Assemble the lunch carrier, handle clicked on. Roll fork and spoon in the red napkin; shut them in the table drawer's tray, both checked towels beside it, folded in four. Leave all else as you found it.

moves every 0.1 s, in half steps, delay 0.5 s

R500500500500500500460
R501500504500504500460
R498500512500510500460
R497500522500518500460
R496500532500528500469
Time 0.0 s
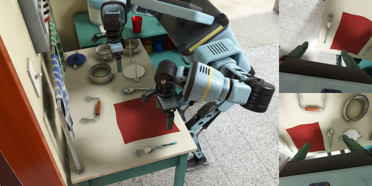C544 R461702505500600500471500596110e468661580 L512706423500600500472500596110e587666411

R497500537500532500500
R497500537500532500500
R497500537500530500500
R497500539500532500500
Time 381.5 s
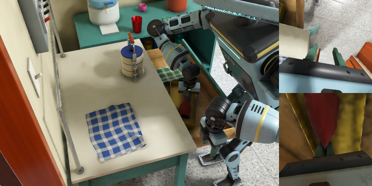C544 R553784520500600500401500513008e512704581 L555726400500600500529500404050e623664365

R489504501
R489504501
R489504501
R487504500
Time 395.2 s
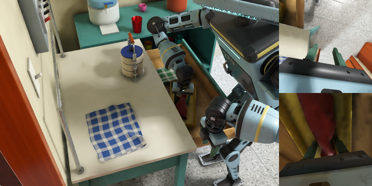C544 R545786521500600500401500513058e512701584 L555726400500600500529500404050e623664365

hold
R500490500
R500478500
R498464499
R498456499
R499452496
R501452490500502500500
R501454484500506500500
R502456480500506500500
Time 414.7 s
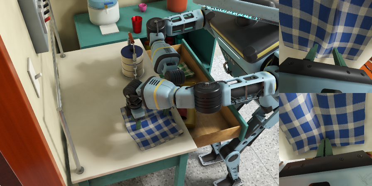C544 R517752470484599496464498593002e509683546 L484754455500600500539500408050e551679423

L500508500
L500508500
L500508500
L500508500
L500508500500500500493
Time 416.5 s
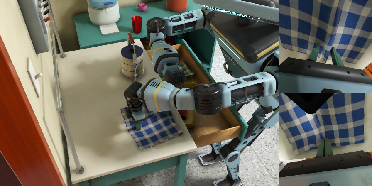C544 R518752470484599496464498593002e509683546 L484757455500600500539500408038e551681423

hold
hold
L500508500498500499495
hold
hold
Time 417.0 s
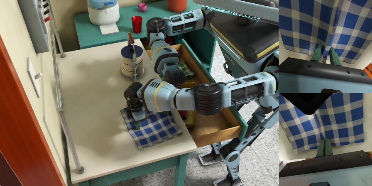C544 R518752470484599496464498593002e509683546 L484757455500600500539501408027e551681422

L501506498
L501506498500500500494
hold
L501508498
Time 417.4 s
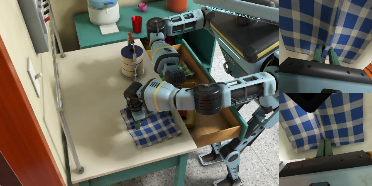C544 R518752470484599496464498593002e509683546 L484757455500600500539500408022e551681423

hold
L501508498500500500494
hold
hold
hold
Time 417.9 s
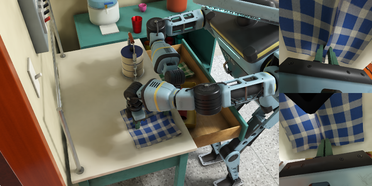C544 R518752470484599496464498593002e509683546 L484757455500600500539500408017e551681423

L501506498499500498494
L501508498499500498494
L501508498500500500495
L501508498500500500495
L501508498500500500495
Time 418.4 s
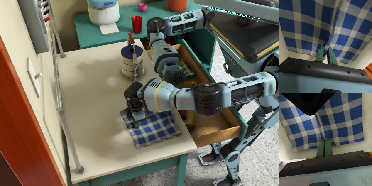C544 R518752470484599495464498593002e509683546 L484757455499600500539501408013e551681422

hold
hold
hold
hold
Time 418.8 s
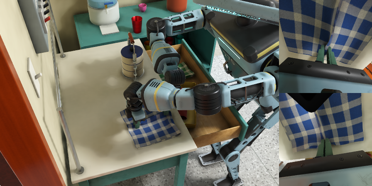C544 R518752470484599495464498593002e509683546 L484757455500600500539500408010e551681423

hold
L500498500500500500504
L501492498
L501484498500500500504
L500478500
L500484500
hold
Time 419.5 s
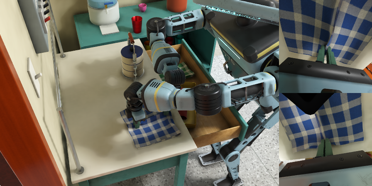C544 R518752470484599495464498593002e509683546 L484757455499600500539501408008e551681422

L500500500
hold
R500498500 L500498500
R502488501498494499500 L500484500499498498500
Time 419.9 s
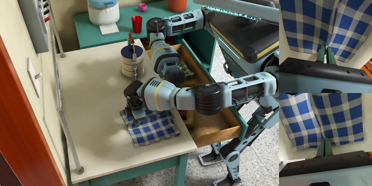C544 R517752470484599496464498593002e509683546 L484754455499600500539501408008e551679421

R502476501496488501500 L502468501499494498500
R504462501496490499500 L503454503
R506452502 L506448502
R506446502 L506446502e504462493
R508444502502500499500 L508446502
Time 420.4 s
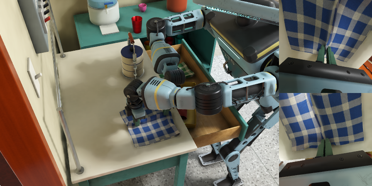C544 R517752470484599496464498593002e509683546 L484753455500600500539500408008e551679421

R510446503 L510446503
R511446504501498498500 L511446504
R511446505501498498500 L511446504500498500500
R510448507502498499500 L513446504
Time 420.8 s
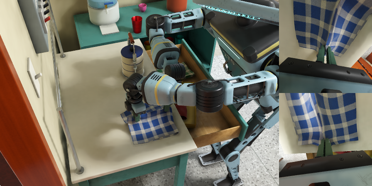C544 R518744470485599492459501591002e508679548 L484744455500600500542499409008e552674420

R514450510502496499500 L517450505500496500500
R519452514501494498500e501488504 L522452509500496500500e511464491
R526460525501494498500e499478518 L529462515500494500500
R533474535501492496500e499474525 L537472524500490500500
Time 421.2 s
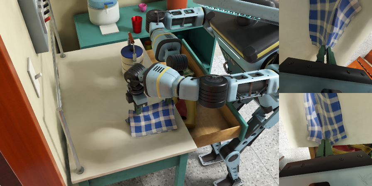C544 R520732471486599493458501591002e508673549 L486732455501600500542500409008e553666418

R535484542501490496500 L543482530501488498500
R535488544502488499500 L542486534500488500500
R534494546502488499500 L542496534500490500500
R536496547501488498500 L543498532500490500500
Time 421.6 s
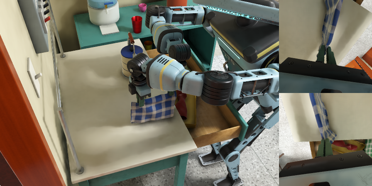C544 R523721473487599493456500590002e508668550 L490721457500600500544500410008e555659416

R537500545500490500500 L544500532501490498500e507484496
R537502543500490500500 L544500532501490498500
R538500541501490498500 L544500532500490500500
R538500541501490498500 L543500530500490500500
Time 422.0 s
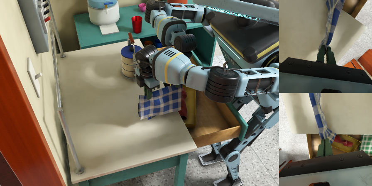C544 R531716481489599493449500586002e508664556 L499716463500600500551500414008e558655413

R530500532502492501500 L537500524500492500500
R520500523 L526500516
R511500512500498500500 L512500508501498498500
hold
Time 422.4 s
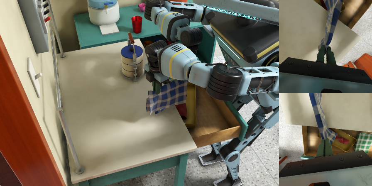C544 R538716490489599492443500582002e507663563 L507716469500600500557500418008e559652412

hold
hold
hold
hold
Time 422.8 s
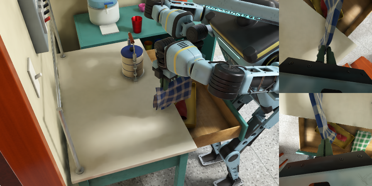C544 R545716498490599492438500578002e507663566 L517716475500600500562500422008e560650412

hold
hold
hold
hold
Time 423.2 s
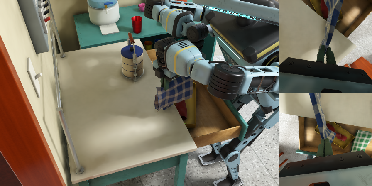C544 R546716499490599492438500578002e507663566 L517716475501600500562499422008e559650412

hold
hold
hold
hold
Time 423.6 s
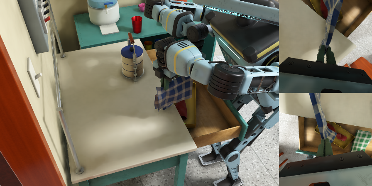C544 R546716499490599492438500578002e507663566 L517716475501600500562499422008e559650412

hold
hold
B500498498
B499495493
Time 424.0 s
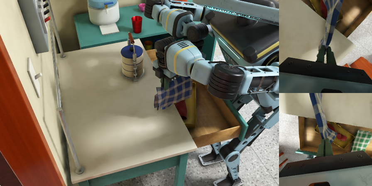C544 R546716499490599492438500578002e507663566 L517716475501600500562499422008e559650412

B497490487
B495485481
R501500502 B494481475
B494477470
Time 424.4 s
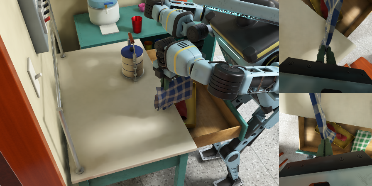C544 R546716499490599492438500578002e507663566 L517716475501600500562499422008e559650412

B493473466
B492471462
B490468459
L502500501499500502500 B490466456
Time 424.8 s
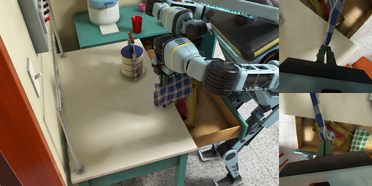C544 R545716505490599492440500580002e509663575 L515716483501600500560500420008e556650418

B489465454
B489464452
B489463452
B489463453
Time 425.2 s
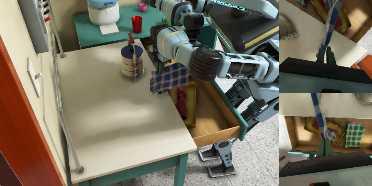C544 R544716525489599493449500586002e516663598 L512716506501600500551499414008e546650438

B489464453
B489466455
B490468457
B491470461
